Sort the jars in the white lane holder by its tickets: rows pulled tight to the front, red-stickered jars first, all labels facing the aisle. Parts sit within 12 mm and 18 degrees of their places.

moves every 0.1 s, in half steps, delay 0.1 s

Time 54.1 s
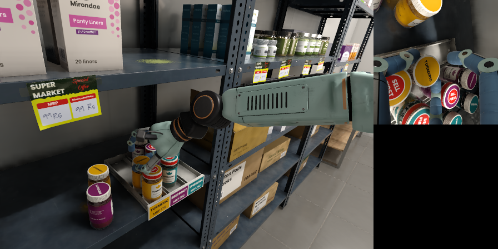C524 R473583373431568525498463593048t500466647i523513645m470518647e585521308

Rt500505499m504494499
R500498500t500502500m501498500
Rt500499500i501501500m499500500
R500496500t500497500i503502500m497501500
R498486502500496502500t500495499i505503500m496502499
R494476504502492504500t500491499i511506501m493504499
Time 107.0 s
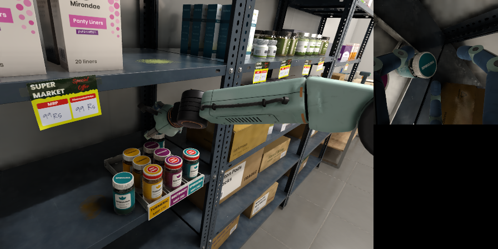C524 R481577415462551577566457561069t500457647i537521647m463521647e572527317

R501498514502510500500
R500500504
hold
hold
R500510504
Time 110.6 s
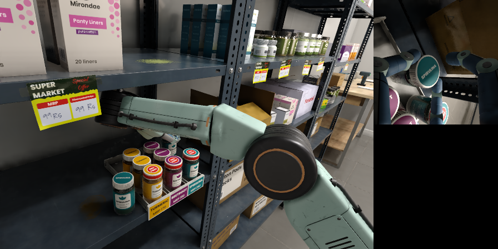C524 R492577407546550573587457475046t500467647i521513645m471519647e541549324

R500500500
hold
hold
R500504500498500502500
R500508500498500504500
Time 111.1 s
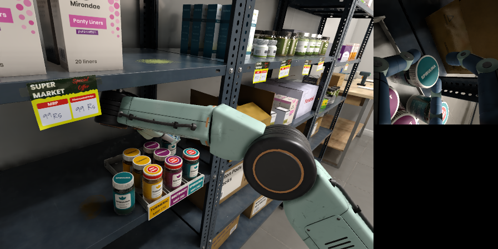C524 R492578407546551573587457475047t500467647i521513645m470518647e541549324

R500510502
R500510500
R500512500498500500500
R500512500
R500512500
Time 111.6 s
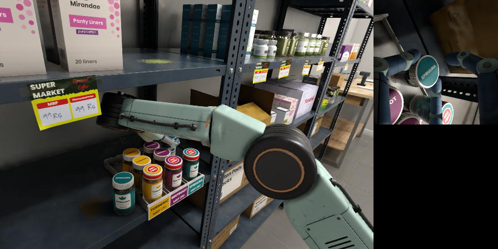C524 R492580408546552572587458476047t500467647i521513645m470518647e541549325

R498510500
R498508500
R500508500
hold
hold
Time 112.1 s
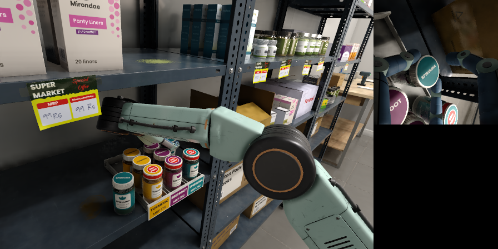C524 R492583408545552572587458476046t500467647i521513645m470518647e541549325

hold
R500500500t500504499m504494498
R500498500t500501500m501499500
Rt500498500i502501500m498501500
R500496498t500496500i504502500m497502500
R500488496502496500500t500492500i511506501m493503500
R499478492504488498500t500491499i512507501m493503499
R499474484506478496500t500495499i511506501m496501499
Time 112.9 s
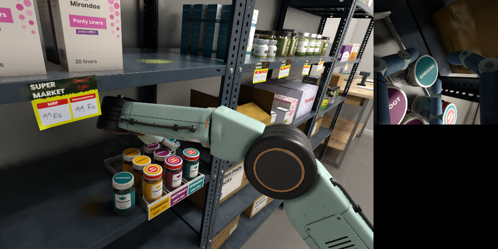C524 R492581407544551574588458477059t500460647i527516645m465521647e543546323

R498474478508470497500t500499500i507504501
R498480472508464497500
R496490468506462498500
R493494459500464500500
R488496445496464500500
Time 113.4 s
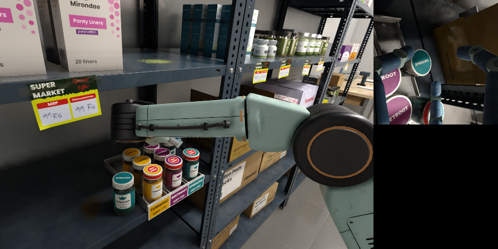C524 R490576401523545586590456499069t500458647i536521646m463522646e556534317

R477498430494466500500
R468498415494468502500
R461498411492474501500
R457498408490478499500
R453500408492480499500
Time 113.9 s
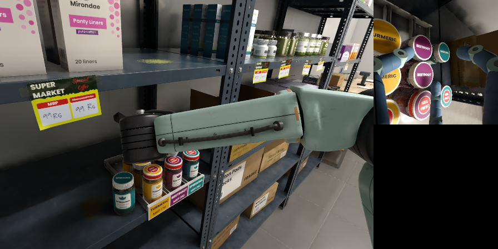C524 R481575379495549587585457530069t500458647i536521646m463522646e568526309

R453502408492482499500
R460506419492486497500
R465508433494488498500
R474506452494492500500
R483504467496494500500
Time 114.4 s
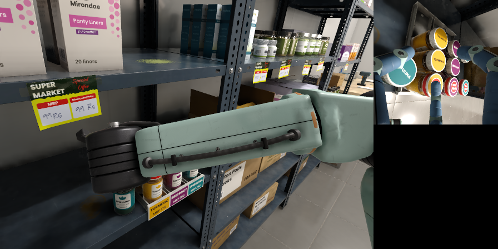C524 R470576357483555582579458544069t500458647i536521646m463522646e565527306

hold
R498502496
hold
hold
R500506504
R499512508
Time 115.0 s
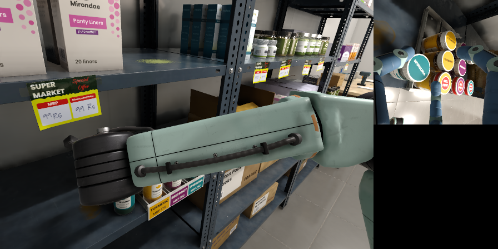C524 R468577354482556581578459546069t500458647i536521646m463522646e565527305

R499520508
R500524506
R500520502
R500514500
hold
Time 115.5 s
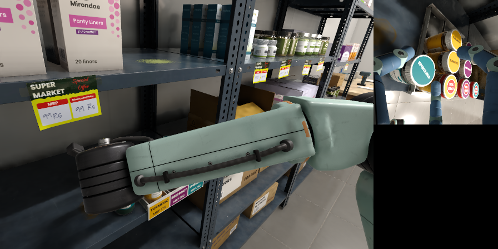C524 R468582356482556581578459546069t500458647i536521646m463522646e563527306

R500502500
hold
hold
R500502500t500512500i490494500m510494500
hold
R500502500t500513500i490494500m510494500
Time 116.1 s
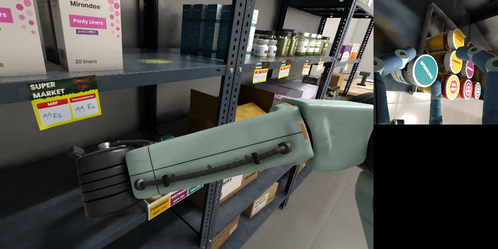C524 R468583356482556581578459546055t500465647i530517647m468518647e563527306

R500500500t500502499i496498500m501499500
R498490504500496500500t500504498i498499499m505496498
R493482508500492500500t500505497i497498498m507493497
R483480517500482500500t500506498
R472482524500472500500t500508499i496498499m508493498
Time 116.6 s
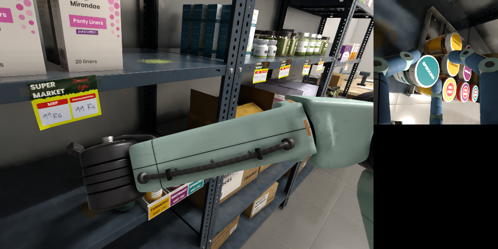C524 R466580357476556579575458552049t500467646i524514645m470519646e565527306

R468486530500466500500m507493498
R467490532500462502500
R467492536500460502500
R469494538500462500500
R466496546500462500500
